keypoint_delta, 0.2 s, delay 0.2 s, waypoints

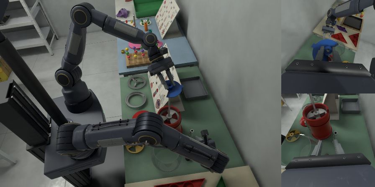R 172 881 436, -21 65 73, 96 0 28, 40. L 69 642 597, 36 64 -68, -88 0 -47, 27. Base. Camera 1050, -8 75 65, 99 10 0

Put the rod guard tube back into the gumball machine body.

R511566480521500512524500498 L502505500521502512474502486 B500500500
